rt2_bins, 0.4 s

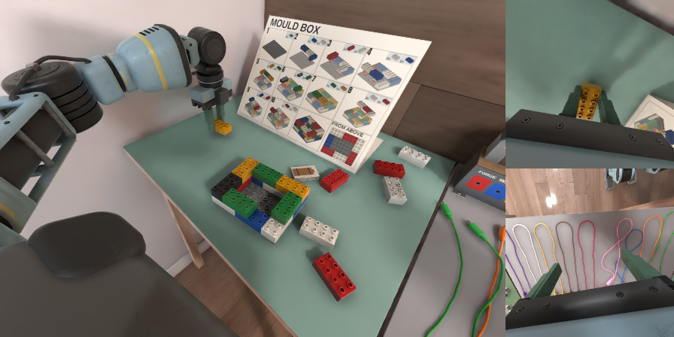R 380 -400 156, -1 -1 -100, 1 100 -1, 110. L 603 454 29, -1 0 -100, 100 -3 -1, 31. Base. Head 35 44. Camera 208 47 378, 59 41 -69, 57 -82 0

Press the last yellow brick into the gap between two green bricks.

0 128 128 128 128 128 128 0 112 104 162 128 128 128 255 128 128 128 128 128
